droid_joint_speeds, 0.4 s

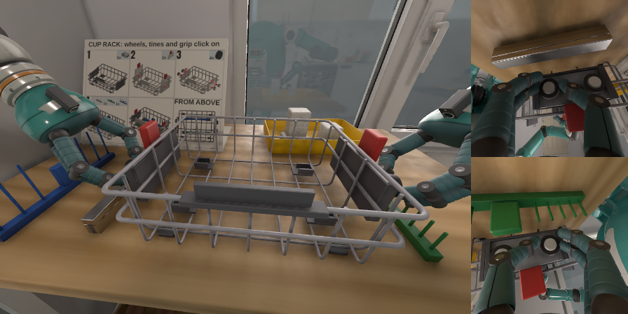R joints 3 67 3 112 109 -82 -146, 314 -304 67, -3 69 -73, -96 18 22, 27, tips 0 -22 146, 12 21 146, -12 23 147. L joints 88 53 -91 82 -44 58 -9, 473 80 67, -23 -58 -78, 83 -53 15, 26, tips 0 23 146, 12 -18 147, -12 -22 147. Torso joints 475. Base. Head -16 31. Camera 194 -25 231, 82 -24 -51, -28 -96 0

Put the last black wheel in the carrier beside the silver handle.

[0.06, -0.02, -0.05, 0.03, -0.03, 0.02, 0.06, 0.91, 0.000, 0.003, 0.000, 0.000, -0.003, 0.000, 0.000, -0.003, 0.000, 0.01, -0.02, -0.01, 0.03, -0.01, -0.03, 0.04, 0.82, 0.000, 0.000, 0.000, 0.000, 0.000, 0.000, 0.000, 0.000, 0.000, 0.000, 0.000, 0.000, 0.000, 0.00, 0.00]
